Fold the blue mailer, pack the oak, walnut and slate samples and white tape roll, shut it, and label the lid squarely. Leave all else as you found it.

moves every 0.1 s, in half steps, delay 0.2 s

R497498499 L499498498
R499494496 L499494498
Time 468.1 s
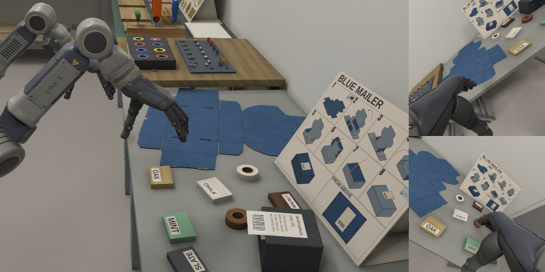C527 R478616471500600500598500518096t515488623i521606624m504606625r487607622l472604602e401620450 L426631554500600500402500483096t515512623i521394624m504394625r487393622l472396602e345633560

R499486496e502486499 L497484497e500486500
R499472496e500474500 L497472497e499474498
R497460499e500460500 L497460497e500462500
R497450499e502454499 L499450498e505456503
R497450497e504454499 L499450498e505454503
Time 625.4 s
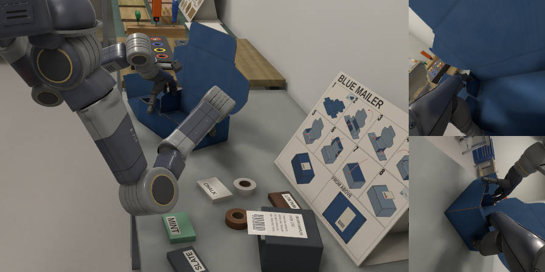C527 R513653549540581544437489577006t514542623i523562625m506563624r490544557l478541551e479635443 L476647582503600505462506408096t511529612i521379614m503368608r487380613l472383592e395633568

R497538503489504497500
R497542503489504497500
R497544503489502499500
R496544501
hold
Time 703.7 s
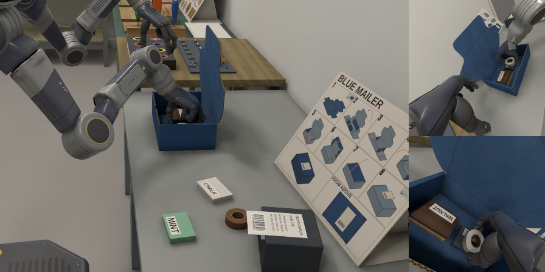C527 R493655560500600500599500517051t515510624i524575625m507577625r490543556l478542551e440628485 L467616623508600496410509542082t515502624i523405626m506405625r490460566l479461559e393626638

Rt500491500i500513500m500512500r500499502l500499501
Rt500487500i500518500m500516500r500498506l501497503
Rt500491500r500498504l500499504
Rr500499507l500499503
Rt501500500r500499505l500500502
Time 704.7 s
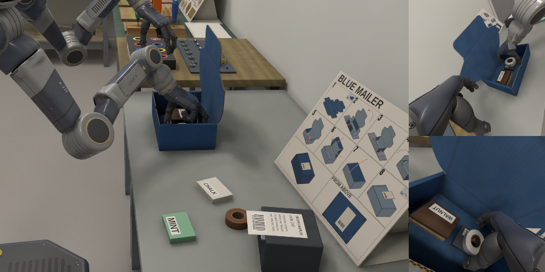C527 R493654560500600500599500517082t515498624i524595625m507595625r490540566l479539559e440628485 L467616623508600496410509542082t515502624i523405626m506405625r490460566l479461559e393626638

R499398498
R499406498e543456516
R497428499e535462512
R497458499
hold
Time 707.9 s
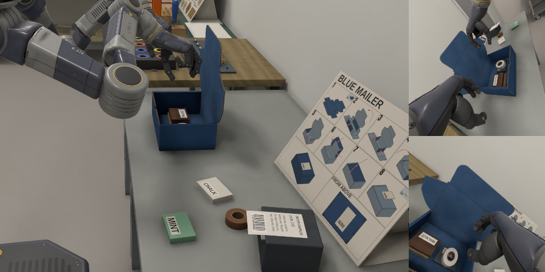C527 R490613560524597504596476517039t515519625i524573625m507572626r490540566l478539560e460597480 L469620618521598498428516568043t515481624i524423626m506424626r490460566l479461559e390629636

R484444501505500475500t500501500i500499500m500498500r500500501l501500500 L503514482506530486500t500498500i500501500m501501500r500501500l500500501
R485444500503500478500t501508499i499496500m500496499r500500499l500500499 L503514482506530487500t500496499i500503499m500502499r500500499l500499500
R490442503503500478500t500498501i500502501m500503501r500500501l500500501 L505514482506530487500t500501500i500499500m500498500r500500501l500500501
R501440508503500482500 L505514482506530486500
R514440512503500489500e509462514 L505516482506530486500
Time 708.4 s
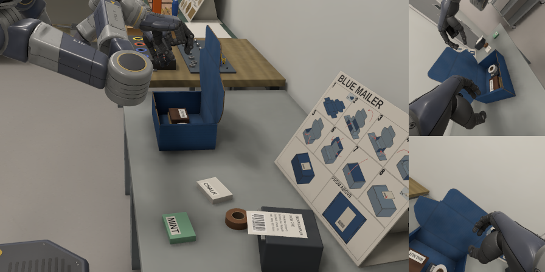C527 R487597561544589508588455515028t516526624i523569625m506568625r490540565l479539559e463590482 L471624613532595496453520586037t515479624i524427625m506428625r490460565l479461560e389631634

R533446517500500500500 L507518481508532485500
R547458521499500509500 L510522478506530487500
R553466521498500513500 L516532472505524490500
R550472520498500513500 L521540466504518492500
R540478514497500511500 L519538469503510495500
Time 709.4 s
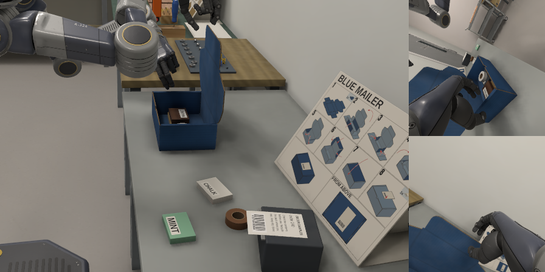C527 R503579569539592506591461516033t515523625i523571626m506571625r490540566l479539560e466578492 L479637602544589490488517598040t515480624i524426625m506426625r490460566l478461560e391633629

R499500498t500505500i500494500m500496500 L499502498t500497500i500504500m500504500
R509512501t500506500i500493500m500495500e500500494 L510522497t500496500i500505500
R520524504501500502500t500506500i500493500m500495500 L520542496m500504500
R527530504t500505500i500493500m500495500 L525550494t500497500i500505500m500504500
R527534504501500502500t500505500i500493500m500495500 L524548497t500497500i500505500m500504500
R520536502i500493500m500495500 L512530498i500505500m500504500
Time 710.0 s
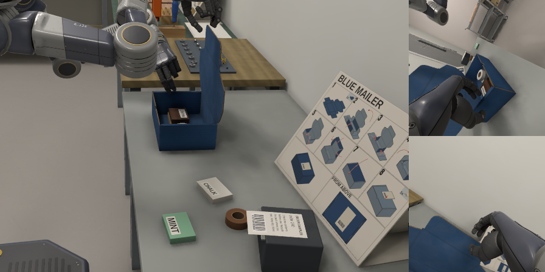C527 R505582570539592506591461516023t515528625i523564626m506566625r490540566l479539560e466578491 L481642602544589490488517598032t515477624i524430625m506430625r490460566l478461560e391633628

R513532502t500505500i500494500m500495500 L501508497t500497500i500505500m500504500
R504518501t499505500i500499499m500495500 Lt500497500i500505500m500504500
R501506497t499505500m500494500 Lt500497500i500505500m500504500
R499502498t500505500m500494500 Lt500497500i500505500m500504500
R497502499499500498500t500505500m500494500 Lt500497500i500505500m500504500
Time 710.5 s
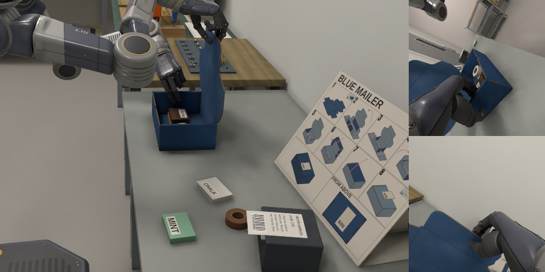C527 R511590571538592506591462516007t515535625i524555626m506559626r490540566l479539560e465583490 L485648601544589490488517598022t515473624i524438625m506436625r490460566l478461560e391634627

R489502497501500489500t500503499m500497499 L500500500t500496500i500501500m500504500
R479504494504500480500t501511495i499495498m500494496r500500499l500500499 L498502501m500505500
R473506494505500471500t502522490i498489496m499489493r500500497l500500497 L498502501t500496500m501500500
R471506495506500467500t503529485i497486494m498484490l501500497e495516478 Lt499496501m500499500
R473508494506500465500t503527487r500500497 Lt499496500
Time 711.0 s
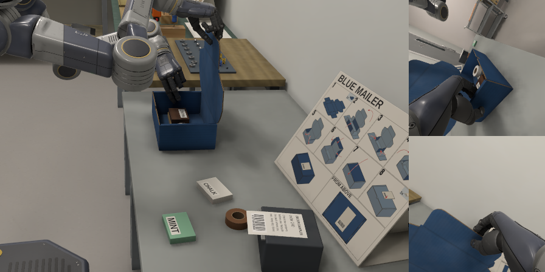C527 R510591571543590507589457515002t515539625i524557625m506555626r490540566l479539560e465585489 L485649601544589490488517598013t516469624i524441626m506440625r490460566l478461560e391634627

R477510495506500465500r500500497l501501497 Lt500495500
R480512496506500467500 Lt500494500
R482514497506500467500r500500497
R482520497506500465500t503525488r500500497l500500498e494518494 Lt501495498i499505498m500504498r500500499l500500499
R484524497506502465500 Lt502484493i498511497m500510496r500500497l501500498
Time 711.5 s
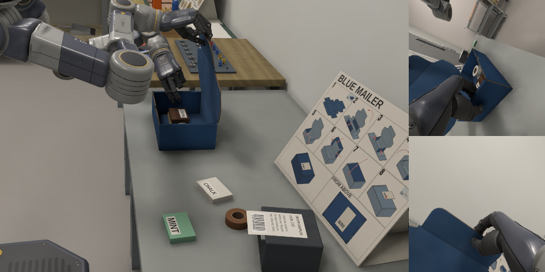C527 R504592570571570512569428512000t516542623i523555625m510554625r490540561l479540555e463591484 L484649601544589490488517598008t515463625i524440626m506439626r490460566l478461560e391634627

R487532498506500467500i498486494m495483490r500501497l500500498 Lt503474487i497515494m499515493l501500497
R489540497504500467500 Lt504471486i497515494m499514493r500500497
R491550499502500474500 Lt504471486i497515494m499514493r500500497l501500497
R494552500503500482500t503522489i497485494m496481489r499501499l500501499e494520506 Lr500500497
R497536499501500491500 Lr500500497l501500498
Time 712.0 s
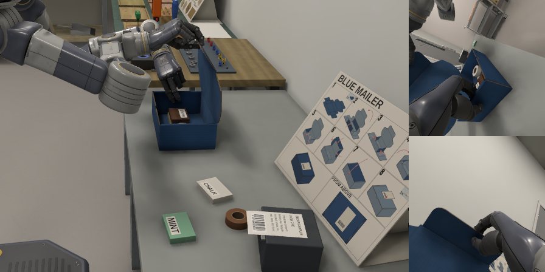C527 R499596569589542516542409507000t516544622i523556625m508556626r490541557l479540552e461596482 L484649601544589490488517598004t515461624i523443625m506442625r490460563l479461557e392634627

R502518499 Lr500500497l500500498
Rt504524488i498488495m497483491r500502499l500501499
Lr500499497l500500498
R502506499499502503500t503519492i499491497m498487494r500501500
R499510498t501507498i500497499m500495498r500499500
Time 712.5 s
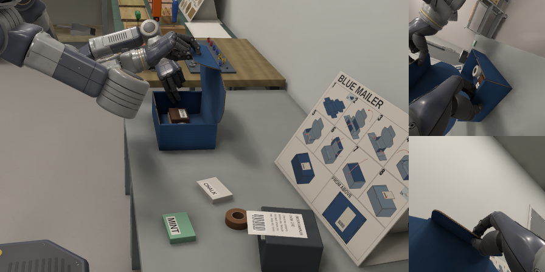C527 R498602569593533517533406506000t515542623i523554624m507554625r490542556l478541551e460599483 L484649601544589490488517598004t515461624i523442625m506442625r490460559l479461554e391634627

R497518499497502505500t500499500i500501500m501500500l500499501 Lr499499499l500499499
R497524499498502507500t500498500i500502500m500502500r500499500
R497526499499500509500t500497500i500503500m501503500
R499526498499500509500t500496499i500503499m501503499 Lr500499499l500499499
R502526499497500509500t500487500i500512500m500512499r500499502l501500501
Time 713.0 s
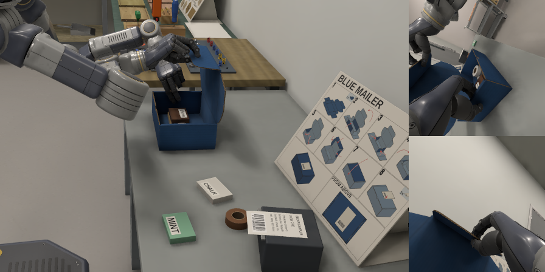C527 R497605569592535516535406506002t515540624i523557625m508557625r490542556l478541551e460601483 L484649601544589490488517598004t515461624i523442625m506442625r490459557l479460552e391634627

R504530501497502511500t500482501i500516500m499517499r500499506l501499505
R506530500497502511500i500520500m498517499r500499505l500499504
R508530499497500511500t500491501i499515499m498511499l500499502
R510528499497500511500t500496500i500509499m497505499r500500502l501499503e500498500
R513526500496502514500i500503500m497499500r500500502e501498502
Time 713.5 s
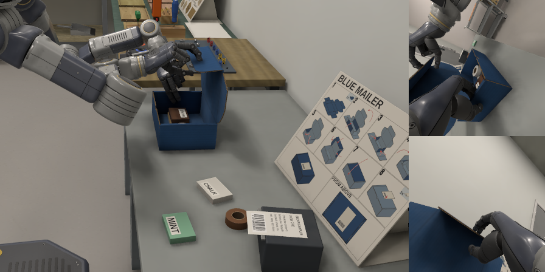C527 R497611569590542516541409507033t515525624i523573625m508574625r490541560l478540554e458603483 L484649601544589490488517598004t515461624i523442625m506442625r490458556l478459551e391634627

R515522500496502514500i500499500m498495500r500500502l501499503
R516518499497502516500i500496500m499491500r500500502l500500502
R518514498497502516500i501493501m500489500r500500502
Ri501492501m500488500r500500502
R508506498i500493501m500488500
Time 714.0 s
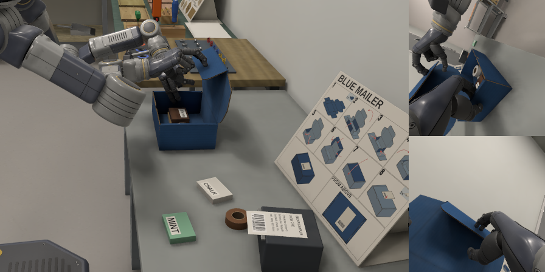C527 R499616569585550515550414509051t515519624i523585624m505585624r490540564l479539558e458604483 L485649602544589490488517598004t515461624i523442625m506442625r490458556l478459551e391634627

R504504499499500504500i500495500m500489500
hold
Rm501494500
hold
hold
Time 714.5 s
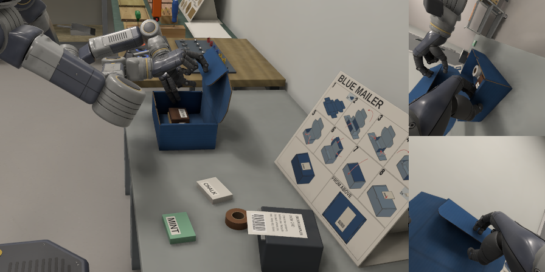C527 R501618569582555514554417510040t515519624i524575625m505573625r490540566l479539559e458603482 L485649601544589490488517598004t515461624i523442625m506442625r490458556l478459551e391634627

R489502493t500503500i500496500m501496500 Lt503478490i498512495m500510495r500499500l500499500
R473502488t500504500i500498500m500497500 Lt501492498i499504499m500504499
R458502480t501514497i499494499m500494498r500500498l500500498e496506493 Lt500501500i500499500m500499500r500501500l500501500
R449502472501500502500t502523494i499489498m499490496r500500497l501500497e494506487 L496494499t500502500i500498500m499498500r500501500l500501500
R454498460507496508500m500491497r500500497e490504461 L488476502t500503500i500497500m500497500
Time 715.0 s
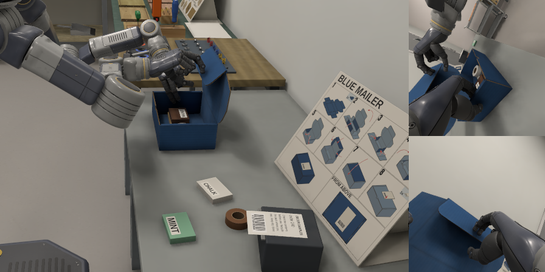C527 R499618569582556514555417510036t515521624i524572625m506570625r490540566l479539559e457604481 L485649602544589490488517598004t515461624i523442625m507441625r490458556l478459551e391634627

R467494450514494517500t499491502i500502501m500505502r500500502l500500502 L478456505t500504500i500496500m500496500
R484488444517490522500i501507502r500500502l500500502 L474444510494496506500t500512500i500489500m500489500r500502502l501501503e500490519
R499488444517488522500r500500502 L478444516487488512500i500490499r500501506e503486522
R510488446520488523500r500500501l500500501 L491456524479482519500i500494500m500495500l501501506
R513490448520488523500 L501470529472476524500i500499500r500500504
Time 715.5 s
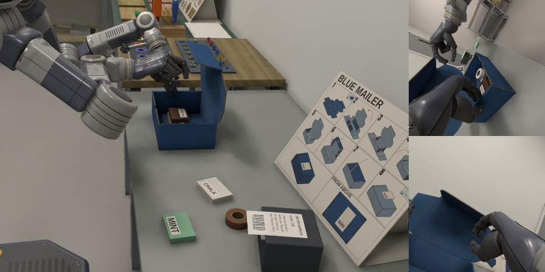C527 R488617558575562523563422506023t515530623i523568625m506567625r490540565l479539559e454605468 L481641603543589489486519597018t515468624i524435626m506435625r490459557l478460552e391633629

R515490449520488523500e454464410 L504476532469472527500r500500502
R513490450520488523500 L504478532469472529500r500500502l500500502
R513490448520486523500 L504478532469472527500t501501500r500500502l500500502
R513490448521486525500 L503478530469472527500r500500502
R513490450521488525500 L504478532469474527500r500500502
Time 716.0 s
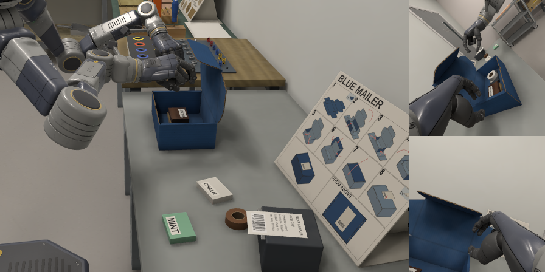C527 R491615545556570543578437501032t515523624i524570626m506570625r490540566l478539560e442597443 L480633610527593474459536584031t514476624i524430626m506430625r490460563l479461558e393630633

R513490450520488523500e443444447 L506480532469474527500
R516492451520486523500e450430455 L504482532469472529500
R516492453520486523500e457428465 L504480532469472529500
R519492454520486523500 L506480532469472527500
R525494459520488523500 L508480531469472527500
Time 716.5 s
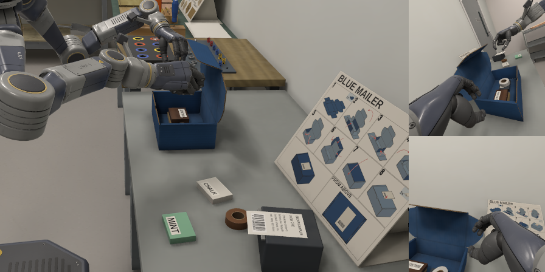C527 R495613531534570562590456501032t515523624i524570626m506570625r490540566l478539560e425583426 L481627618512586451430543558032t515476624i524430626m506430625r490460566l478461559e395627635

R533494464520488523500 L512480530469474527500
R538496469520486523500 L518478530471474526500
R546496475520486523500 L526478528471472528500
R555496480520488523500 L531476526469472529500
R558498486520488523500e558466542 L539474523469472527500
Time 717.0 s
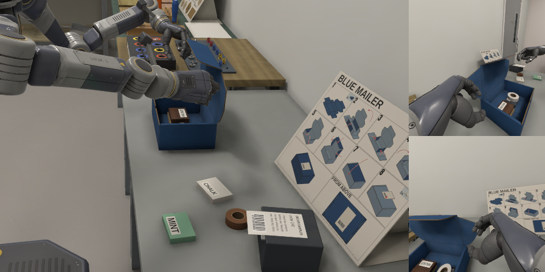C527 R502611521511562578597477505032t515523624i524570626m506570625r490540566l478539560e422562425 L484621626507571430409534525032t515476624i524430626m506430625r490460566l478461559e396625637

R560500489520488523500e559498540 L545474521469472527500
R554504499517488522500e555520535 L548476518469472529500
R543510509514490519500e551526534 L547478510471474526500
R521512519509494510500e535522524 L536492488480482517500
R503510522 L521504474490490509500
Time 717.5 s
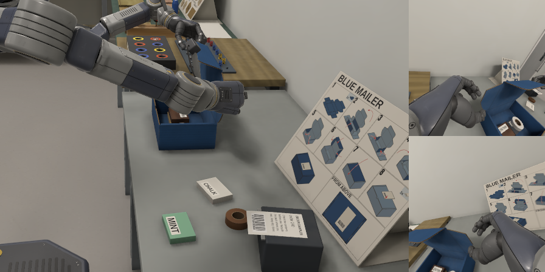C527 R517611518489547588599496514032t515523624i524570626m506570625r490540566l478539560e436556435 L496614631511550414401510493032t515476624i524430626m506430625r490460566l478461559e402620639

R494506514 L507506477
L499500492498498501500
hold
hold
hold
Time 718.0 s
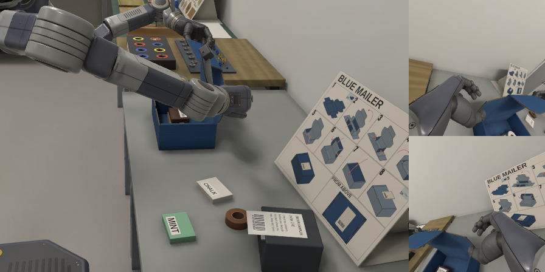C527 R520613522485542589599500517032t515523624i524570626m506570625r490540566l478539560e441559438 L502613628515542411401500484032t515476624i524430626m506430625r490460566l478461559e404620637

hold
R498498501 L497500499
hold
R496498501
L496500501
R498498501
hold
R497502511t500504501i500494500m500495500 L501502489t500496500i500506500m500505500
R495512531 L504512473
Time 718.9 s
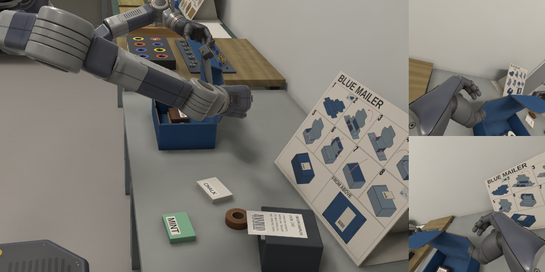C527 R520613522485542589599500517032t515523624i524570626m506570625r490540566l478539560e441559438 L502613628515542410401500483032t515476624i524430626m506430625r490460566l478461559e403620637

R493518544t500505500i500494500m500495500 L509518462t500496500i500506500m500505500
R494518546t500506500i500494500m500495500 L511520461t500496500i500506500m500505500e498512488
R495514537t500506500i500494500m500495500 L507514470i500506500m500505500
R496506520i500494500m500495500 L501506485t499497500i500506500m500506500
Rt500505500i500493500m500495500 Lt499497501i500506500m500506500
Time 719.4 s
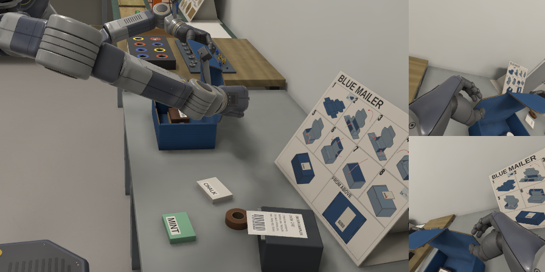C527 R519617531485542589599500517018t515530625i524562626m506563626r490540566l478539560e444562440 L504617620515542410401500484019t516471624i524438626m506437626r490460566l478461559e403623634

R496500501t500506500i500494500m500495500 Lt500496500i500506500m500506500
R496500501t500506500i500493500m500495500 L497500499t500495500i500506500m500506500
Rt500506499m500494499 Lt500494500i500505500m500506500
R494500502500506500500i499497499 L495500497500494500500t500495500
R487500500500518500500t501510496i498494497m500497498r500500499l501500499 L486500496500482500500t500495500
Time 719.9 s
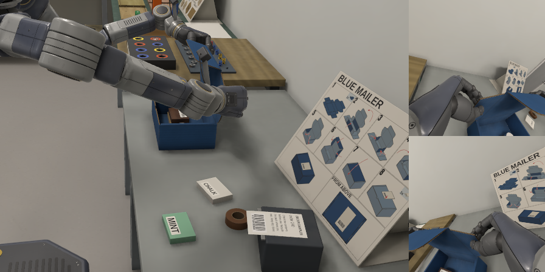C527 R519618533485542589599500517002t515537625i525553626m506555626r490540566l478539560e445564441 L505618619515542410401500483004t515466624i524447626m506446626r490460566l478461559e403624633

R479500498500528500500t502519492i497490495m500494496r500500497l501500497 L479500494502472499500t501494498i499505498m500503498
R472500498500534500500t503526488i496486494m499490494 L475500493502466499500t501485494i497510496m499508495r500499498l501500498
R472500498500538500500m499489494r500500497l501500497 L474500491500464500500t503477489i496513494m499512492r500500497
R473500500500538500500t503523490r500500497l501500497 L476500491498462501500t503475489m499513493l501500497
R474500504500538500500t504523490r500500497 L475500489500462500500i497512495r500500497
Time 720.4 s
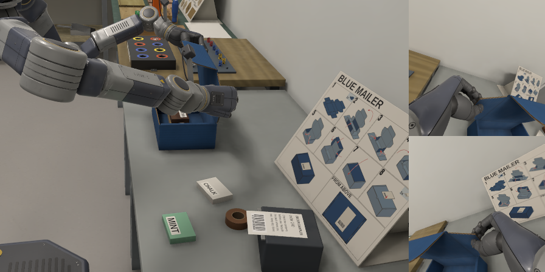C527 R515618533505542590600500495000t514540624i524552625m506554625r490540563l479539557e439571434 L501618618535543416408500462000t515462624i523450625m506448625r490459565l479461558e395632628

R473500507500538500500m499488493r500500497l500500498e468614512 L475500487500462500500m497513493r500500497l500500498
R471500509500538500500i497488495r500500497l500500498e479602526 L476500483500462500500m496514492r500500497l500500498
R470502512500538500500 L477502480500464500500t505477490r500500497l500500498
R469502516500538500500 L478504476500464500500
R469502522500536500500m499486492r499501498l500501499 L478504469501464502500r500499497l500499498
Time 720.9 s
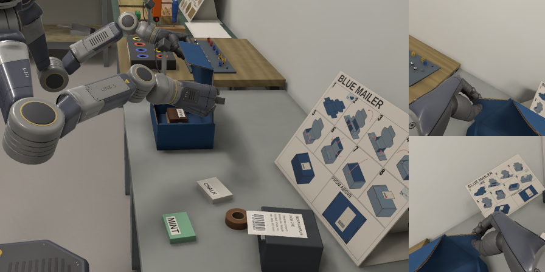C527 R510618533537543583591500459000t513541623i524551626m506555625r491540559l479539553e428599433 L496618616562542434427500431000t513461624i523450625m505447626r491460560l479461555e383641615

R467502529500536500500e525562572 L480504462499464503500
R465502536500536500500e537552583 L480504456499462503500
R468504544500536500500t505522491i496486494r500502499l500501499e543546595 L484506450501464502500i497513494r499499499l500499498
R472506551500536500500t505522490m503489494e549534606 L491506446501466502500
R472510549500530500500 L492510450500470500500i497514494m500512494r499499499l500499499
